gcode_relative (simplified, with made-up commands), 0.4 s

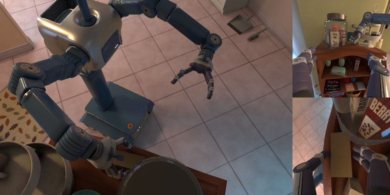R 587 -490 88, 44 21 -87, 25 -96 -10, 62, tips 0 -42 145, 12 37 147, -12 37 147. L 678 -141 126, 4 -100 0, -100 -4 0, 126, tips 0 73 145, 12 -72 146, -12 -72 146. Camera 746 -569 833, -26 39 -89, 88 47 -5

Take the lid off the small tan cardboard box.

T1 G91 G1 X0.3 Y0.4 Z-1.1 A0.0 B0.0 C0.0 S46.4
T1 M100 (thumb) 0.0 2.8 0.1
T1 M100 (index) 0.0 -1.5 0.1
T1 M100 (middle) 0.0 -2.0 0.1
